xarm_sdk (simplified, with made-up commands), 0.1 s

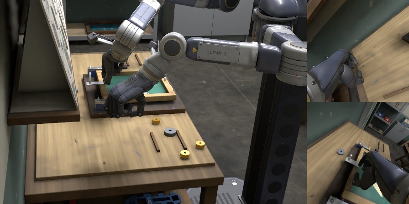R 560 26 83, 21 1 -98, 1 -100 -1, 12, tips 17 28 106, 17 67 107, 6 43 74, -10 40 66, -22 39 60. L 550 367 130, 0 0 -100, -100 0 0, 13, tips 18 -27 106, 17 -67 108, 6 -43 74, -10 -40 66, -21 -39 60. Base. Camera 734 1411 727, -22 -86 -46, -97 22 5
right.set_servo_cartesian([560.1, 26.1, 83.0, -179.3, -12.1, 0.4])
right.set_gripper_position(109)
right.move_thumb(17.1, 27.6, 106.1)
right.move_index(17.3, 66.5, 107.3)
right.move_middle(6.4, 43.3, 74.1)
right.move_ring(-9.9, 40.3, 65.8)
right.move_little(-21.6, 39.3, 59.7)
left.set_servo_cartesian([549.7, 366.8, 129.9, -179.9, -0.2, -90.2])
left.set_gripper_position(113)
left.move_thumb(17.7, -27.3, 106.5)
left.move_index(17.3, -66.6, 107.7)
left.move_middle(6.1, -43.4, 74.2)
left.move_ring(-10.0, -40.1, 66.1)
left.move_little(-21.1, -38.8, 59.8)
base.move(0.0, 0.0, 0.0)

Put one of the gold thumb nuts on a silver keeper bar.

right.set_servo_cartesian([560.0, 26.7, 92.3, -179.3, -12.1, 0.4])
right.set_gripper_position(113)
right.move_thumb(17.1, 27.5, 106.1)
right.move_index(16.8, 66.4, 107.2)
right.move_middle(6.4, 43.4, 74.3)
right.move_ring(-10.0, 40.3, 65.3)
right.move_little(-21.4, 39.4, 59.8)
left.set_servo_cartesian([549.7, 367.0, 129.8, -179.9, -0.3, -90.2])
left.move_thumb(17.6, -26.4, 106.5)
left.move_index(17.1, -66.4, 107.6)
left.move_middle(6.1, -43.6, 74.5)
left.move_ring(-10.0, -40.4, 65.8)
left.move_little(-21.2, -39.3, 59.6)
base.move(0.0, -0.1, 0.0)
